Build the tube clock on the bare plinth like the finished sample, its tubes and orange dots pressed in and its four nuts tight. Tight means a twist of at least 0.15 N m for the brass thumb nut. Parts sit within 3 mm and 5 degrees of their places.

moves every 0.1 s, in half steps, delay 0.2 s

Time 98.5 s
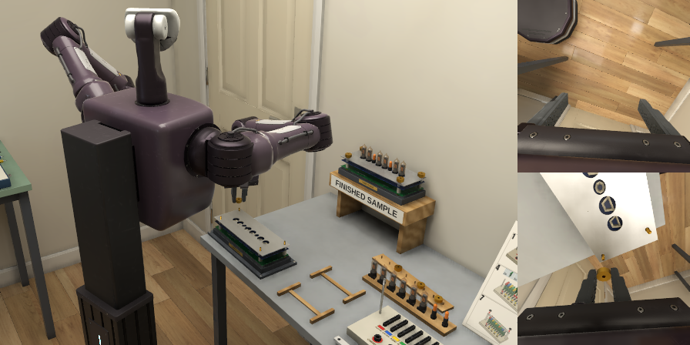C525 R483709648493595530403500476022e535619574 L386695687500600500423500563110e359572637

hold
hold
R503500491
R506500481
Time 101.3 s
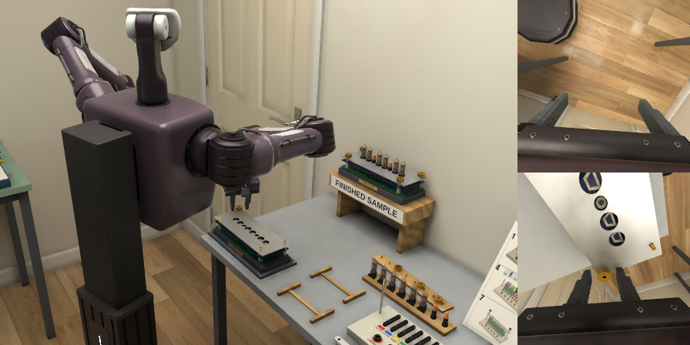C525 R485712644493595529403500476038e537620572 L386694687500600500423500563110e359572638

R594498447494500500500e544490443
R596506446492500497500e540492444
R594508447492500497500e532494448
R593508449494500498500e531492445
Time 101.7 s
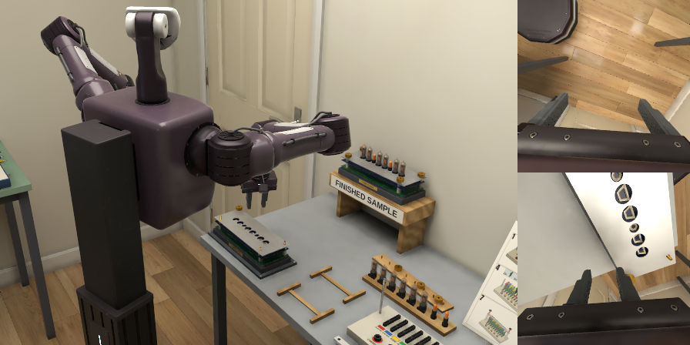C525 R501708636493596526403500476038e546616561 L387694687500600500423500563110e359572638

R593506449494500498500e527490446
R594508447492500499500e521494450
R596506448494500498500e517496451
R594508447494500498500e516494453
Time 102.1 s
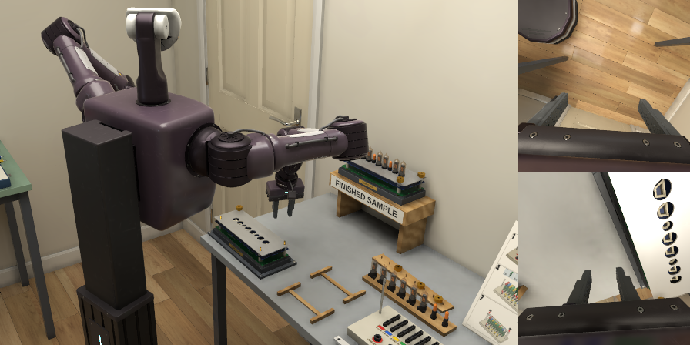C525 R522710625495598521403500476038e554614548 L386694687500600500423500563110e359572638

R594508447494500498500
R596508448492500497500
R593508449492500497500
R593506449494500498500
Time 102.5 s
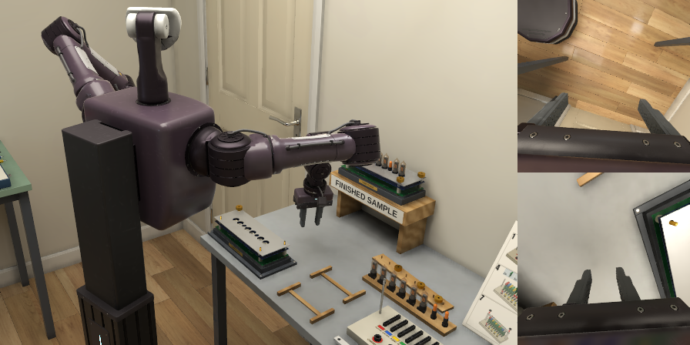C525 R543712614496599516403500476038e558612536 L386694687500600500423500563110e359572638

R594506447494500498500e503494478
R594506447494500498500e503490486
R594508447492500497500
R593508449492500497500
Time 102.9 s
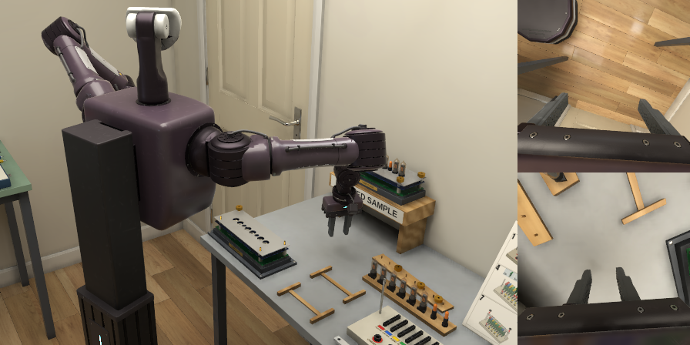C525 R564713604497599511403500476038e559612529 L386694687500600500423500563110e359572638

R593508449494500498500
R593506449494502498500
R591510448492502497500
R586516453492500497500
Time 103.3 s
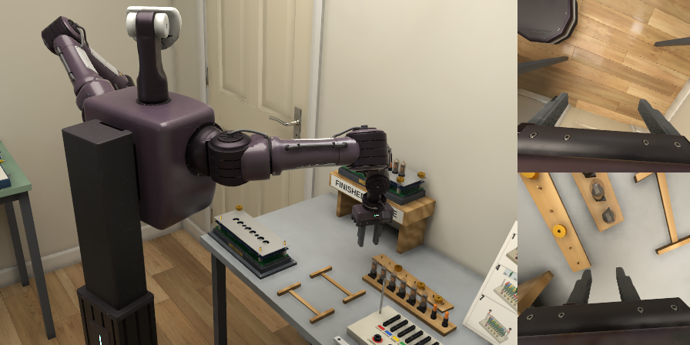C525 R586715593498600506403500476038e560612527 L386694687500600500423500563110e359572638

R560528465
R530536480496500499500
R509522492
R501506498
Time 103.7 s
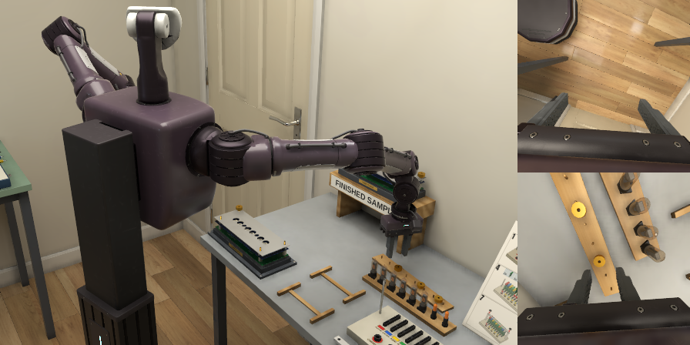C525 R603720583499600501403499476038e559616532 L387694687500600500423500563110e359572638

R497500497501500498500
R497498497
hold
R498500499
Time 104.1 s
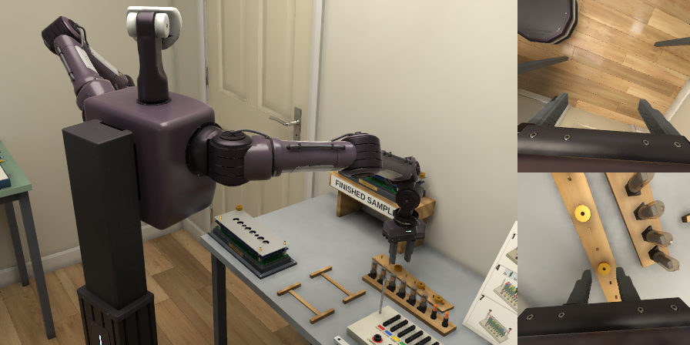C525 R605723583500600500403500476038e558618534 L386694687500600500423500563110e359572638

R498512499
R497524497
R497528497
R499526497
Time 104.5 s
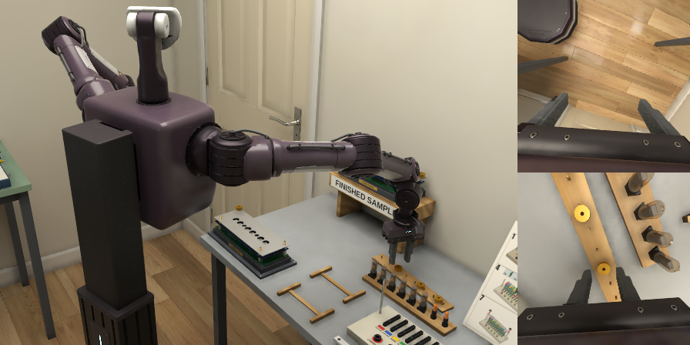C525 R605724583500600500403500476038e558619535 L387694687500600500423500563110e359572638

R499514497
R497504497
R499500497
hold
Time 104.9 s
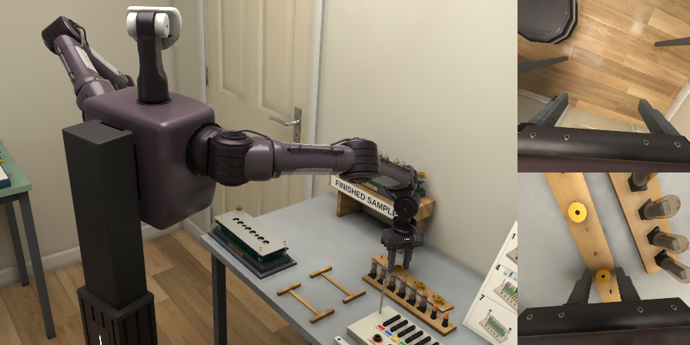C525 R605729583500600500403500476038e557622536 L387694687500600500423500563110e359572638

hold
R499498497500500500473
hold
hold
hold
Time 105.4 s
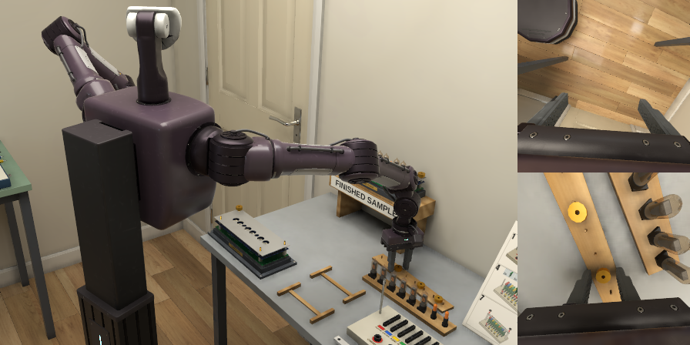C525 R605730583500600500403500476038e557622536 L387694687500600500423500563110e359572638

hold
hold
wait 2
R497482497
R494466498
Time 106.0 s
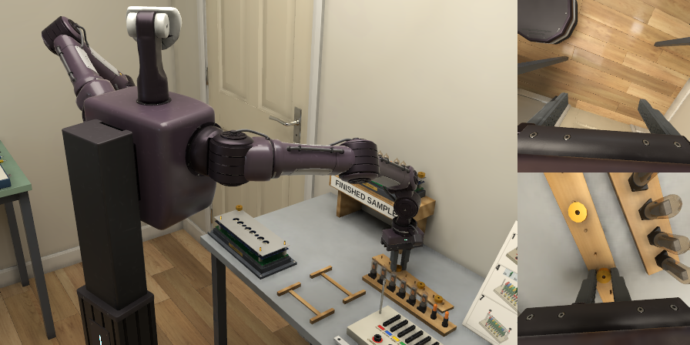C525 R605730583500600500403500476022e557622536 L387694687500600500423500563110e359572638

R482458504
R462460513
R435466523
R412476529
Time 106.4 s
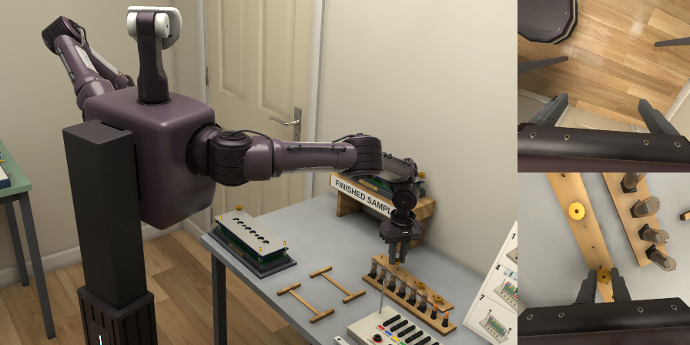C525 R602723584500600500403500476022e559618533 L387694687500600500423500563110e359572638

R404482533
R404486535
R404488535
R401488536e497496520
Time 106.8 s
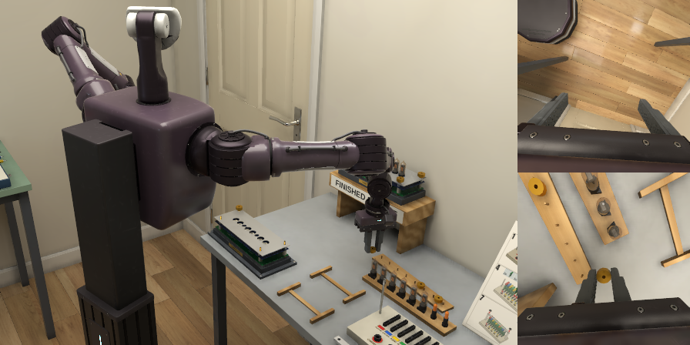C525 R583718591500600500403500476022e560615528 L386694687500600500423500563110e359572638

R402488535e497494528
R404486535e495496534
R404488535
R404488535
